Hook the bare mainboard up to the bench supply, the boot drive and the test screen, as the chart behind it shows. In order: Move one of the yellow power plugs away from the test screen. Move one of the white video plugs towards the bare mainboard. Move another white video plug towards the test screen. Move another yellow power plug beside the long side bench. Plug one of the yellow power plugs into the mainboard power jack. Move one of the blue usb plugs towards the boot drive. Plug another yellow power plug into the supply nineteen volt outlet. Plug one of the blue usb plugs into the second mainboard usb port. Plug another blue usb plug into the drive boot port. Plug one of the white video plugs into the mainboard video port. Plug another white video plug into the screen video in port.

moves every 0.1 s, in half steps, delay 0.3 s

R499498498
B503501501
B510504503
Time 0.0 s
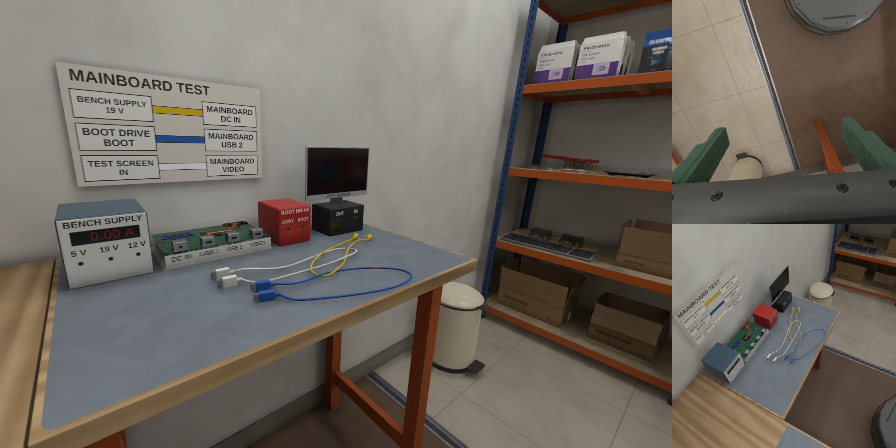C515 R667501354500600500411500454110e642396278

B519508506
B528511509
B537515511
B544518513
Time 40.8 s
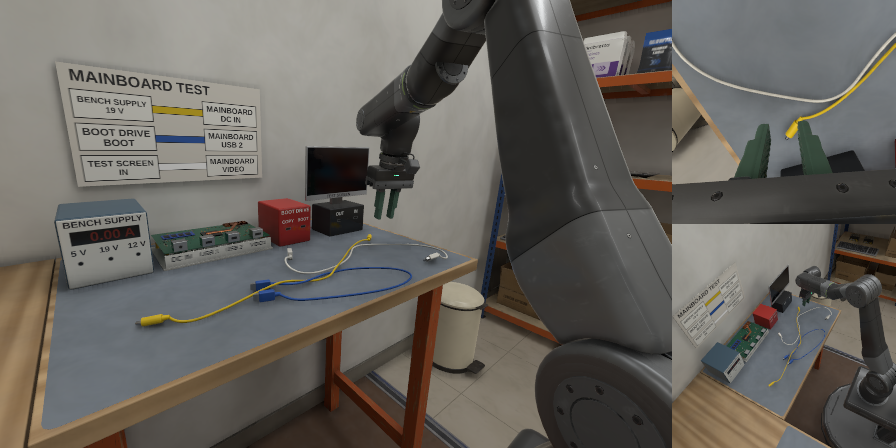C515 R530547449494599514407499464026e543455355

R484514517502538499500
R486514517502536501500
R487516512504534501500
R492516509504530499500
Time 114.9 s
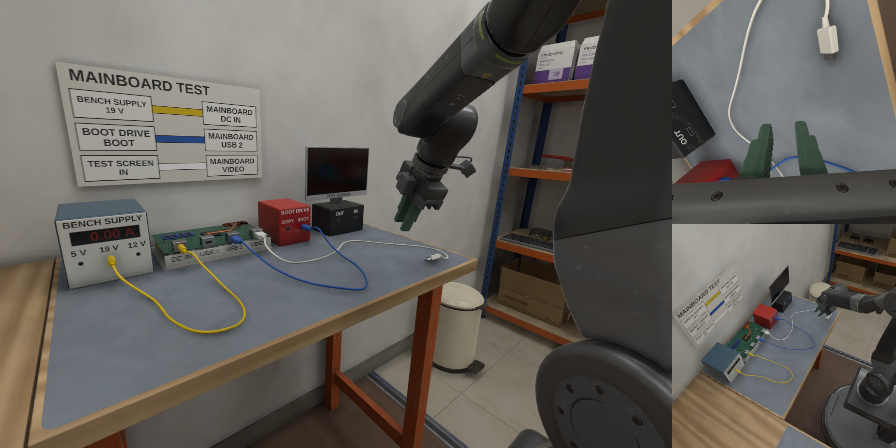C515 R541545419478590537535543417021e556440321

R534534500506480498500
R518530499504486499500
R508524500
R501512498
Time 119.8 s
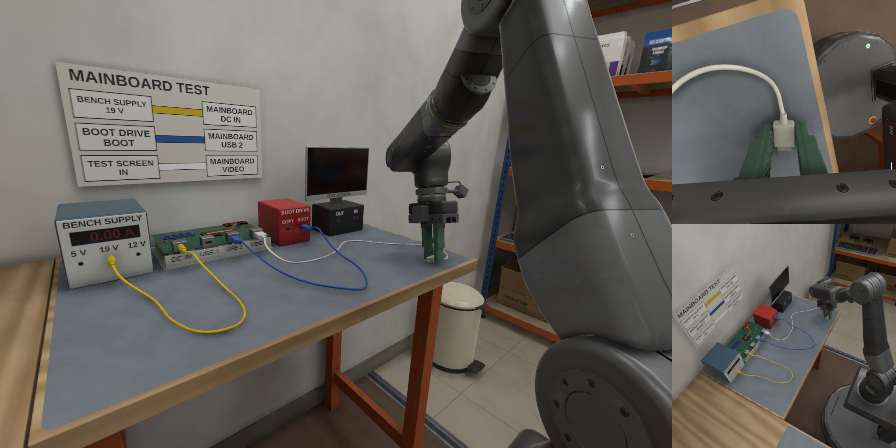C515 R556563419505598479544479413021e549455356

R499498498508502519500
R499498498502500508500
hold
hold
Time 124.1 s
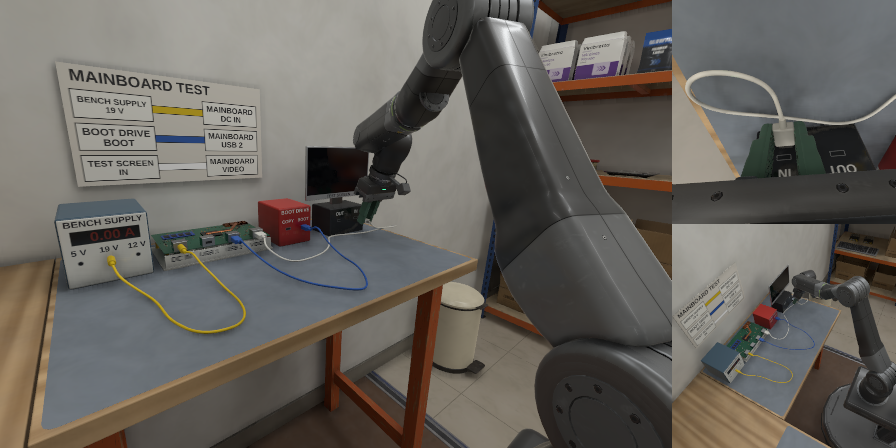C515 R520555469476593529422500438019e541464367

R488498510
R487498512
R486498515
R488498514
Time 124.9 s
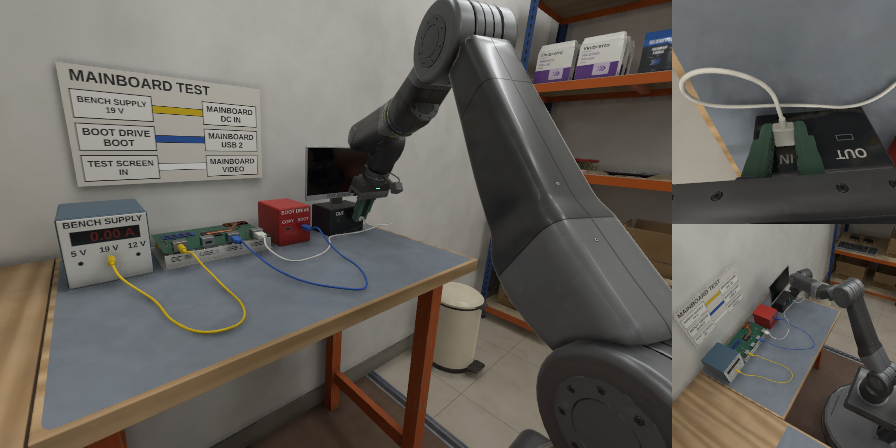C515 R517554473476593529422499438019e539467370

R501498496
R501498496
hold
hold
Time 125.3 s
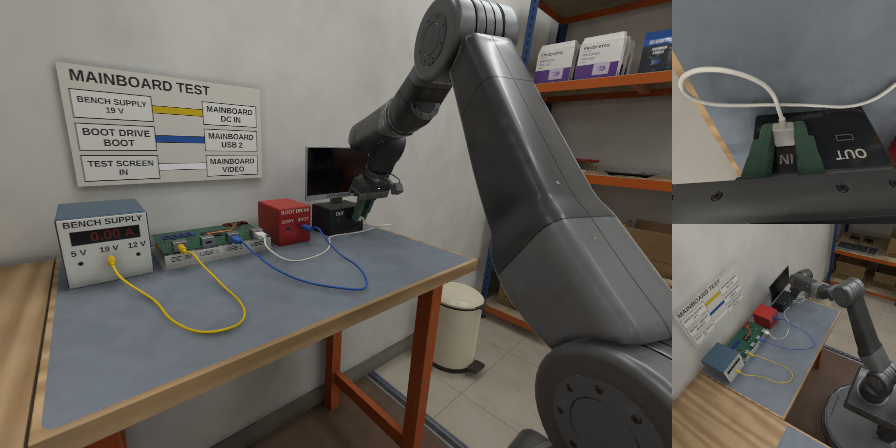C515 R517554473475592530422499438019e540466369

R501498498500500500515
hold
hold
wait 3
R499490496
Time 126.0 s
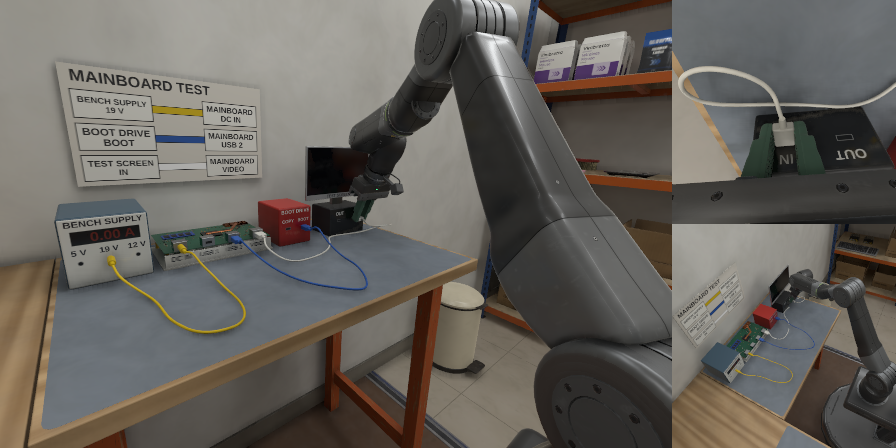C515 R517554473475592530422499438025e540466369

R499478496
R503458495
R507440489
R519430473
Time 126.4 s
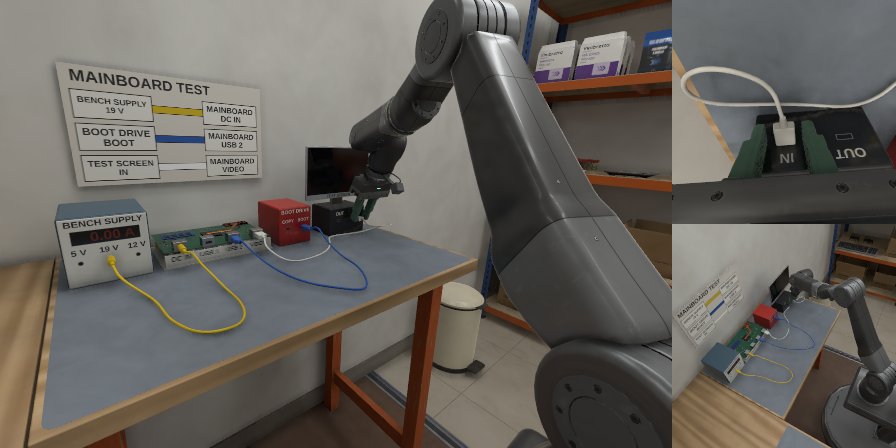C515 R517552473475592530422499438034e540465368

R535426456
R545432442
R550446437
R546464440
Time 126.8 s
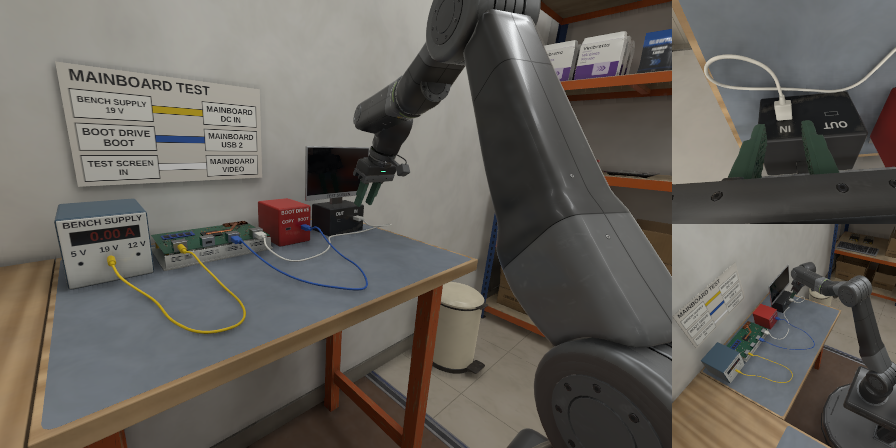C515 R520540469475592530422500438034e542461363

R539476449
R530484462
R519490473
R512496484
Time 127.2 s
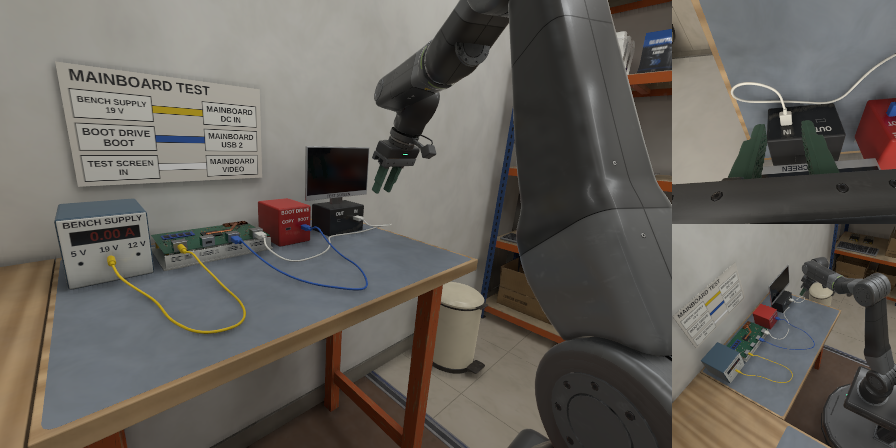C515 R531530455475592531422500438034e549450347

R506496492
hold
hold
hold
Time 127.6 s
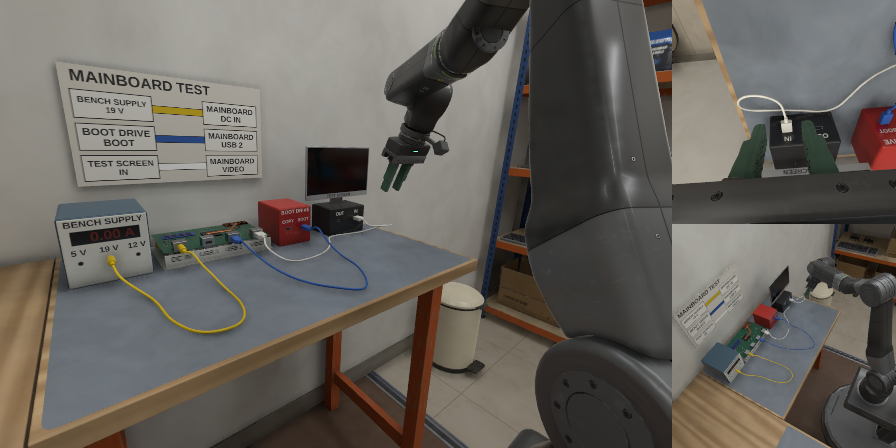C515 R534528451475592531422499438034e551448344

hold
hold
hold
hold
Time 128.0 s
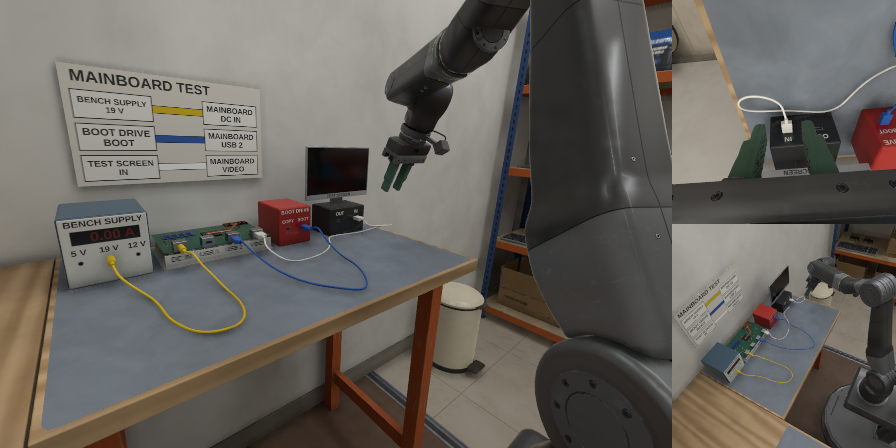C515 R534528451475592530422499438034e551448344

hold
hold
hold
hold
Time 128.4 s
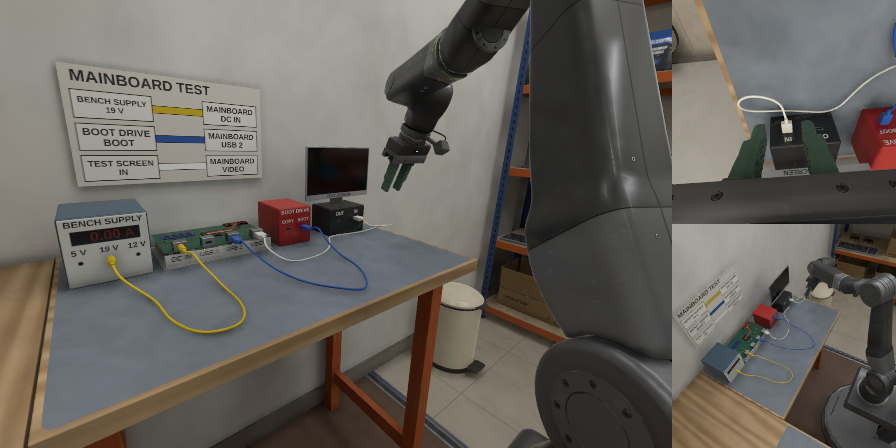C515 R534528451475592530422499438034e551448344

done
